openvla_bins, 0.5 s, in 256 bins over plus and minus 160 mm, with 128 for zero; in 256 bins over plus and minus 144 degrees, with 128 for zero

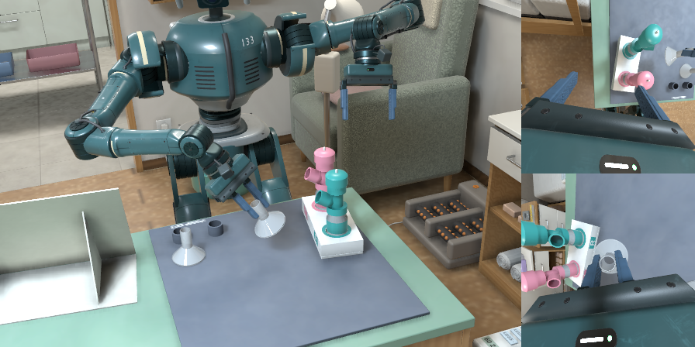R -5 79 1491, 65 72 24, -66 69 -28, 25. L 262 -142 1593, 1 100 2, -100 1 -7, 104. Base. Camera 1673, -6 -89 -46

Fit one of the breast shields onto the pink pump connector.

163 53 131 142 135 87 29 57 111 87 117 162 147 241 128 128 128
